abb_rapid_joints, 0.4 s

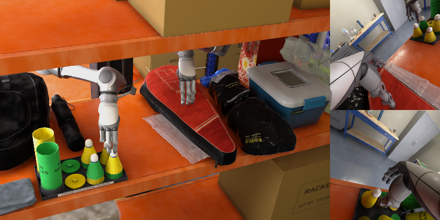R joints 67 64 -62 85 49 -74 71, 796 -438 146, 6 -3 -100, 86 -50 7, 49, tips 13 18 134, 26 84 135, 7 83 136, -11 44 72. L joints 76 26 -53 100 50 -89 56, 680 -64 188, 0 0 -100, -92 40 0, 104, tips 9 10 133, 25 -112 135, 6 -113 135, -11 -113 131. Torso joints 689. Base. Camera 1847 -938 1064, -69 47 -55, 53 84 5
T_ROB_R: MoveAbsJ [67.4,63.6,-61.6,85.4,49.3,-74.0,71.0], vmax, fine, tool0;
T_ROB_R: g_MoveTo 49.1;
T_ROB_R: Set_thumb [13.3,18.2,133.8];
T_ROB_R: Set_index [25.7,83.6,135.3];
T_ROB_R: Set_middle [6.9,83.5,135.5];
T_ROB_R: Set_ring [-10.6,43.6,71.5];
T_ROB_L: MoveAbsJ [75.7,26.1,-53.1,100.5,50.2,-88.7,55.9], vmax, fine, tool0;
T_ROB_L: g_MoveTo 103.7;
T_ROB_L: Set_thumb [8.8,10.0,133.1];
T_ROB_L: Set_index [24.9,-112.4,134.9];
T_ROB_L: Set_middle [6.5,-112.6,135.3];
T_ROB_L: Set_ring [-11.4,-113.2,131.3];
Set_torso [689.0];
Set_base [0.0,0.0,0.0];

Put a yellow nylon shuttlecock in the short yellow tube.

T_ROB_R: MoveAbsJ [66.5,63.2,-61.7,85.3,48.5,-73.3,71.5], vmax, fine, tool0;
T_ROB_R: g_MoveTo 45.2;
T_ROB_R: Set_thumb [13.3,21.2,133.8];
T_ROB_R: Set_index [25.7,80.6,135.3];
T_ROB_R: Set_middle [6.9,79.5,135.6];
T_ROB_R: Set_ring [-10.6,43.6,71.6];
T_ROB_L: MoveAbsJ [75.6,26.1,-53.1,100.4,50.1,-88.7,55.8], vmax, fine, tool0;
T_ROB_L: Set_thumb [8.8,9.9,133.1];
T_ROB_L: Set_ring [-11.4,-113.3,131.3];
Set_base [-0.2,0.0,0.0];
